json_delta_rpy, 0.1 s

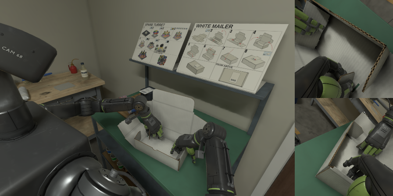R 473 -236 929, 9 -2 -100, 0 100 -2, 79, tips 15 -5 124, 23 102 125, 1 75 128, -13 70 122, -21 38 54. L 532 -11 914, 34 32 -88, 7 93 37, 20, tips 28 -47 121, 23 -59 122, 2 -104 125, -12 -107 122, -27 -83 109. Base. Camera -3 -370 1501, 72 50 -48, 57 -82 -1

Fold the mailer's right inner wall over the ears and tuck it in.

{"right": {"grip": 0.55, "thumb": {"thumb_x": 0.7, "thumb_y": 8.5, "thumb_z": -0.5}, "index": {"index_x": -0.3, "index_y": -2.4, "index_z": -0.3}, "middle": {"middle_x": 0.7, "middle_y": -1.4, "middle_z": -1.4}, "ring": {"ring_x": 0.0, "ring_y": -5.6, "ring_z": 0.1}}, "left": {"grip": 0.05}}
